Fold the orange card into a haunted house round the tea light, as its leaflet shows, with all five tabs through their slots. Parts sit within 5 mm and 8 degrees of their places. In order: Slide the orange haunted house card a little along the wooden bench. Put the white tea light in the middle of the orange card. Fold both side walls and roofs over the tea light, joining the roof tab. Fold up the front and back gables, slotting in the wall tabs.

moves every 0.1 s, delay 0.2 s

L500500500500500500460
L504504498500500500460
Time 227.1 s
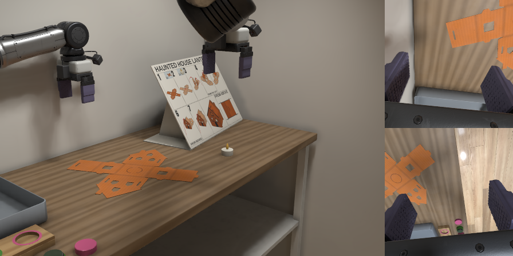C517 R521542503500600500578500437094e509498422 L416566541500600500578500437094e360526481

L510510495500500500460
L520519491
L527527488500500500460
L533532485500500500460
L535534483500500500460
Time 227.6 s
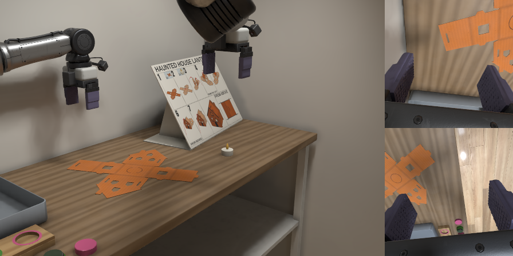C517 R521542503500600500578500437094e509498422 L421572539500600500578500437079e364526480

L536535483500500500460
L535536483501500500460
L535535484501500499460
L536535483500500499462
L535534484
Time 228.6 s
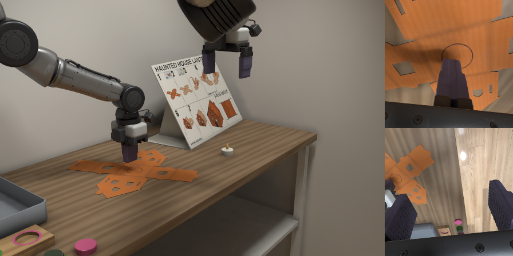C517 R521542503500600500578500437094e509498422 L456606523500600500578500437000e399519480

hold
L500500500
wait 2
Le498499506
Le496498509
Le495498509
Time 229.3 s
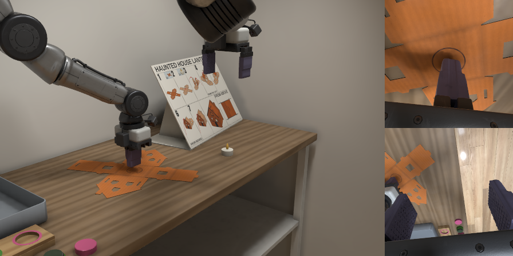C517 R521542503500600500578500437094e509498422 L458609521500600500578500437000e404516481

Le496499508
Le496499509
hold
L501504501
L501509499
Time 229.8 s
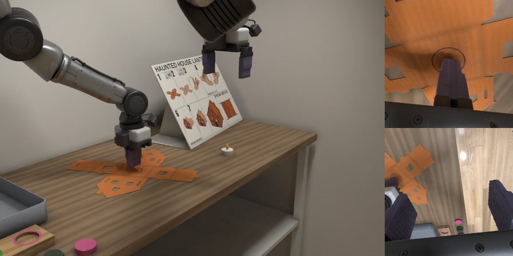C517 R521542503500600500578500437094e509498422 L458609521500600500578500437000e402515486

L502511499
L500509500
L500505499
L499503498
L496503495e483513497
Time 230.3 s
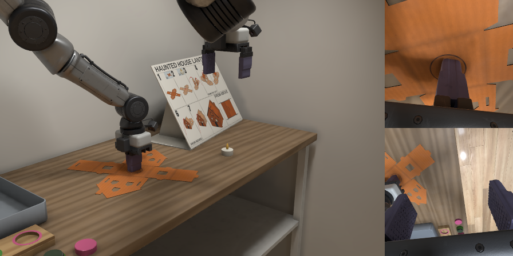C517 R521542503500600500578500437094e509498422 L459613521500600500578500437000e412508487

L494503490e465526494
L490503485
L488503482
L488503481
L488503482
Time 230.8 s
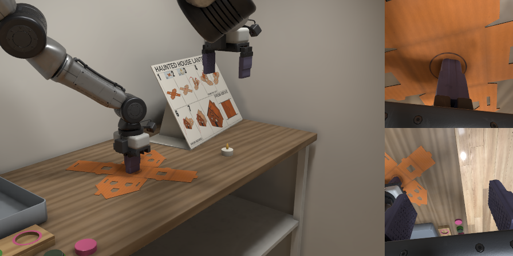C517 R521542503500600500578500437094e509498422 L457613519500600500578500437000e403515486

L490503484
hold
hold
hold
L495503493
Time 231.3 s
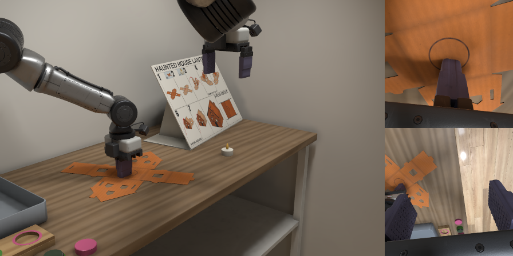C517 R521542503500600500578500437094e509498422 L453613512500600500578500437000e391521482

L492502488
L489503484
L489503484
L490503484
L491502486
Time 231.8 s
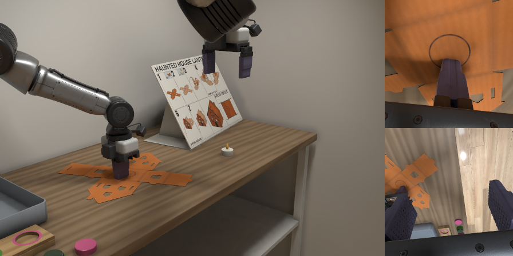C517 R521542503500600500578500437094e509498422 L451613508500600500578500437000e387523480

L494502491
hold
hold
hold
R502504490500501500476 L499499499
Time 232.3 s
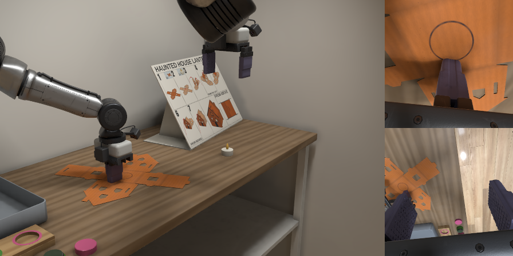C517 R521542503500600500578500437094e509498422 L448613504500600500578500437000e382525477

R505508479500503500500 L499495499
R508513466500505500500 L500489499
R510515459500506500500 L501485500
R512518452500507500500 L501483497500502500500
R513519450500507500500 L501483492500504501500
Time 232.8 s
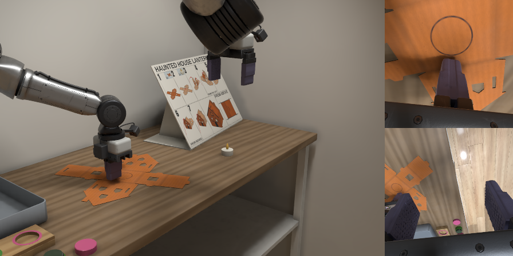C517 R523545493500600500575500433082e511502414 L447610503500600500578500437000e380526477

R513519449500507500500 L503485488501506501500
R512519449500507501500 L505488485501508500500
R512519449499507501500 L505491482500509500500
R513519450499507500500 L504492482500510501500
R513519450500507500500 L504492483501510501500
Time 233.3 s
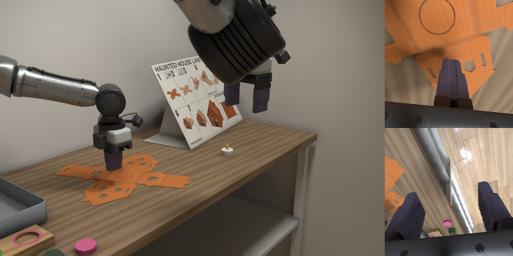C517 R529555466500600500565500424070e514509388 L449602498500600501571501430000e375527476

R513519449500507500500 L505492483501509501500
R512519450500507500500 L504492483501509501500
R513519450500507500500e500492456 L505491483501509500500
R513519450500507500500 L504491482500509500500
R513519449500507500500 L504492482500509501500e500500501
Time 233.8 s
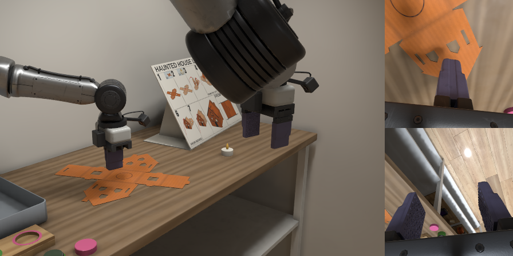C517 R536565439500600500555500416070e514510363 L451597488499600503558503418000e375528474

R512519450500507500500 L504492483501509501500
R513519449500507500500 L505491484501509500500
R513518449500507500500 L505491482500510500500
R513518449500507500500 L504492482500509501500
R512518450500508500500 L504493485501508501500
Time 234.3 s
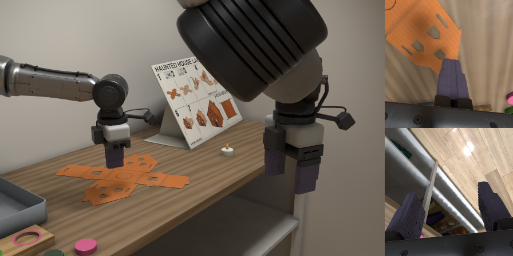C517 R543575412500600500543500410070e513504342 L453592479499600504543504410000e374528474

R512519450500508500500 L504493486501508500500
R512518452499507500500 L503494488500506500500
R511516456500506500500 L502495490500505501500
R509512466500505499500 L502496494500504501500
R505509477 L502498495500503500500
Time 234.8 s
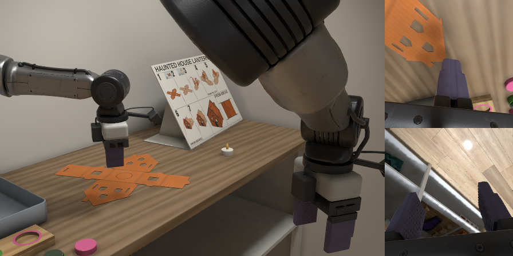C517 R548584388500600500532500405070e510498328 L455589472499600505531505405000e375528472

R503504490500501500500
R501501496
hold
hold
hold
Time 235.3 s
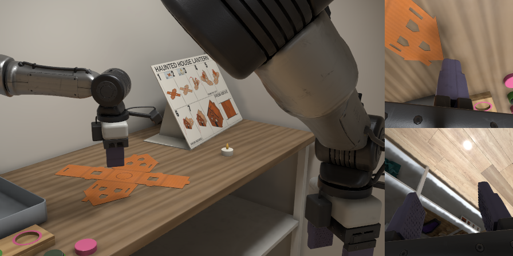C517 R551588377500600500527500404070e508496325 L456588470498600505527505404000e376528472

hold
B501500502
B502500508
B505500518
B507500528
B510500537
B513499545
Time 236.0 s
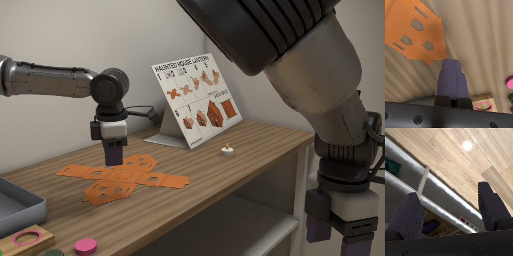C517 R553588383500600500531500405070e511496328 L454588472498600505530505405000e375528472

B515499552
B517498560
B519497567
B521496572
R500500501 L500499501 B522494576
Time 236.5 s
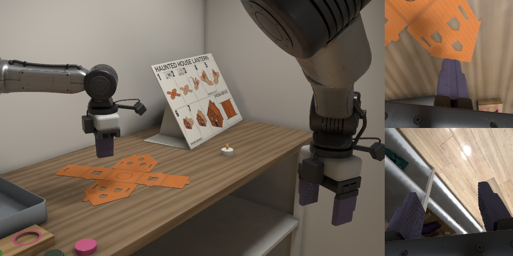C517 R559588418500600500548500412070e527496353 L445588487497600505548505412000e368528471

B523493580
B523492582
B523490582
B522488583
B521487582
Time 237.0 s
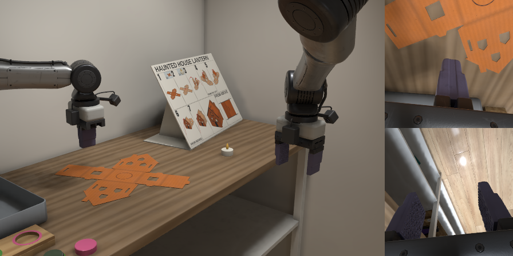C517 R558588471500600500571500430070e546496399 L429588504496600504571505430000e360528467

B520486580
B518486576
B516486572
B513487567
B511487561
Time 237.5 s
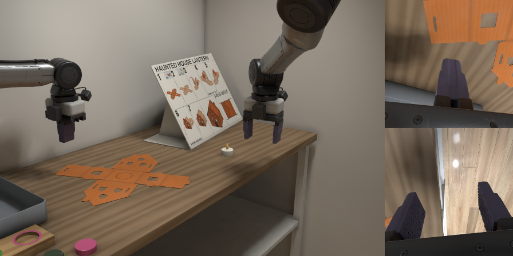C517 R547588516500600500587500451070e554496449 L414588514495600502587505451000e356528459

B509488553
B508490545
B506492537
B504494528
B503496519
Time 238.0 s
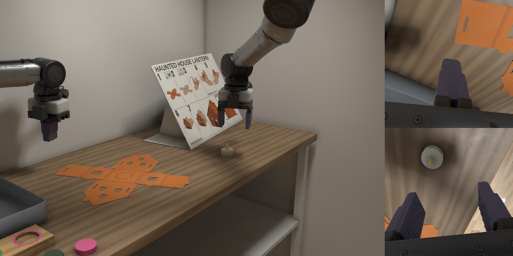C517 R530588549500600500596500473070e553496483 L401588517495600501596505472000e357528451

B501498509
hold
hold
hold
hold
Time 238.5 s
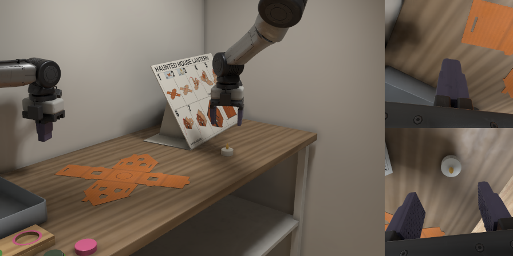C517 R526588555500600500597500477070e551496492 L399588516495600501597505476000e358528448

hold
R500508498
R501516497
R501525495500501500500
R501529495
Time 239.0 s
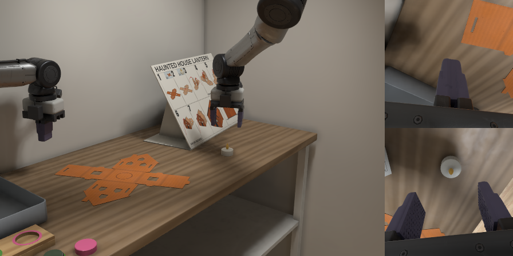C517 R526590555500600500597500477070e551497492 L399588517495600501597505476000e358528448

R501525495
R501518496
R501509498
R500503500500501500500
hold
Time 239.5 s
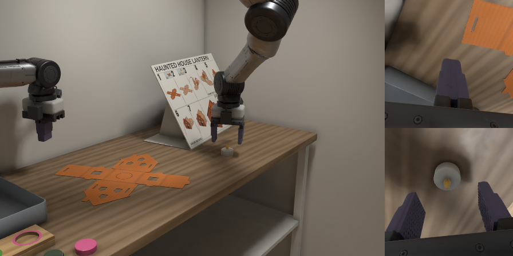C517 R527602552500600500597500476070e544504491 L399588517495600501597505476000e358528448

hold
R501505503
R501511506
R500516506
R501518504500500500477
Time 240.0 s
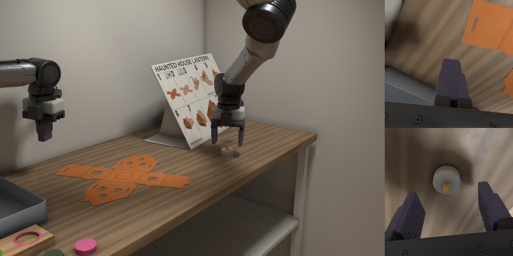C517 R527604553500600500597500475070e543505492 L399588517495600501597505476000e358528448

R501517502
R501513501
R500507500
R500502500
hold
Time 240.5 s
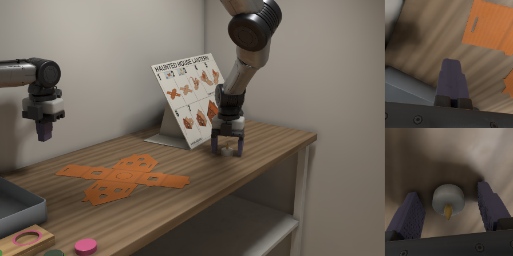C517 R527612555499600500597501475065e536510495 L399588517495600501597506476000e358528448

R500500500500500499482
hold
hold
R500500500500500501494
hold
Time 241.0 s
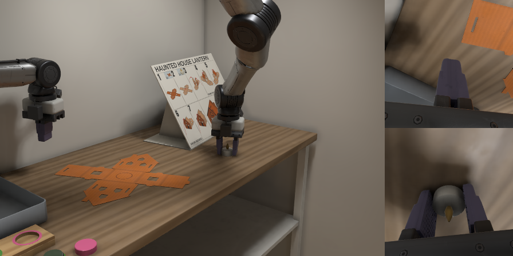C517 R527612555500600500597500475037e535510496 L399588517495600501597505476000e358528448

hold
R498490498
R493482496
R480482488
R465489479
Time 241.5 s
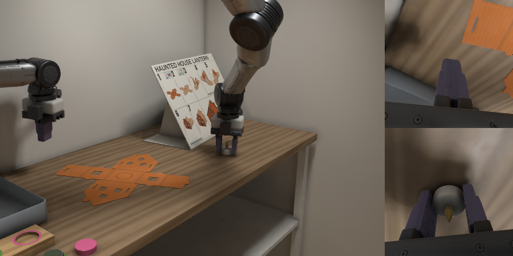C517 R527611554500600500597500475036e537509495 L399588517495600501597506476000e358528448

R455496473
R452500472
R452501473
R452501472
R452501472
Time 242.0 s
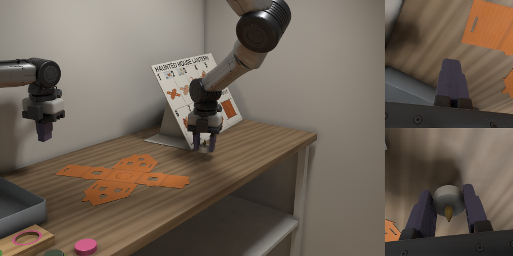C517 R506605543500600500597500475037e539510486 L399588517495600501597505476000e358528448

R452501471
R453501471
R452501472
R452501472e477514488
R452500472
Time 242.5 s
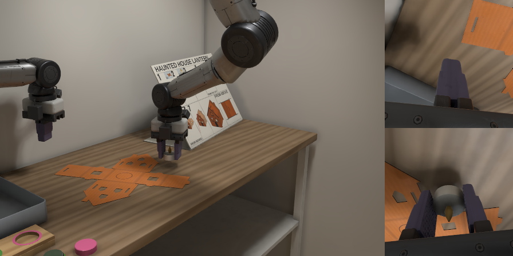C517 R481606528500600500597500475036e531517478 L399588517495600501597505476000e358528448

R455500473
R458501476
R467501481
R478500487
R490500494
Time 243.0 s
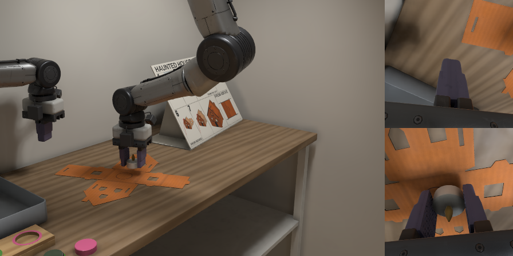C517 R457606514500600500597500475036e518524470 L399588517495600501597506476000e358528448

R497500498
hold
hold
R500507500
R500513500
R500514499
